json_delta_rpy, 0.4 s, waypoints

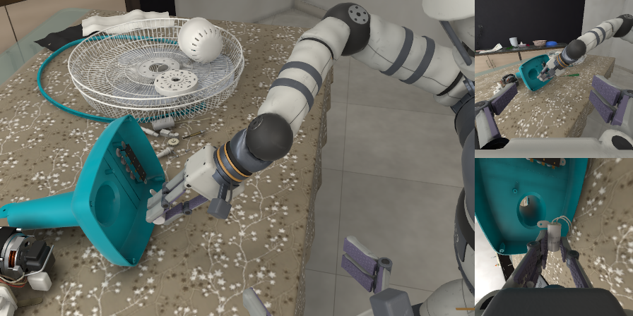R 575 90 104, 72 17 -67, -63 -24 -74, 21. L 339 262 241, 65 -75 -14, -76 -65 -4, 120. Camera 340 570 658, 17 -75 -64, -98 -22 0

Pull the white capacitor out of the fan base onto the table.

{"right": {"position": {"x": -47.0, "y": 31.2, "z": -50.9}, "rotation": {"roll": -4.8, "pitch": 22.9, "yaw": 13.2}, "grip": 0.12}, "left": {"position": {"x": 0.1, "y": 0.0, "z": -0.1}}}
